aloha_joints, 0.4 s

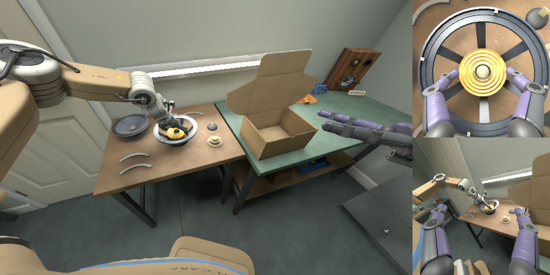R joints 25 57 10 136 -49 17 -159, 371 -174 354, 41 91 -7, 84 -41 -36, 126, tips 0 -74 146, 0 74 147. L joints 108 28 -124 88 -50 -9 -122, 560 266 66, 45 0 -89, -2 -100 -1, 88, tips 0 55 146, 0 -49 146. Torso joints 412. Base. Head 12 45. Camera 109 16 523, 69 15 -71, 21 -98 0
[1.888, 0.497, -2.162, 1.534, -0.877, -0.159, -2.125, 0.69, 0.000, 0.055, 0.146, 0.000, -0.049, 0.146, 0.441, 1.002, 0.179, 2.373, -0.863, 0.289, -2.776, 1.00, 0.000, -0.074, 0.146, 0.000, 0.074, 0.147, 0.412, 0.000, 0.000, 0.000, 0.211, 0.791]

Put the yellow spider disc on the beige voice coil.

[1.862, 0.496, -2.169, 1.531, -0.854, -0.186, -2.130, 0.58, 0.000, 0.054, 0.146, 0.000, -0.048, 0.147, 0.441, 1.002, 0.179, 2.373, -0.863, 0.289, -2.776, 1.00, 0.000, -0.074, 0.146, 0.000, 0.074, 0.147, 0.412, 0.000, 0.000, 0.000, 0.211, 0.791]
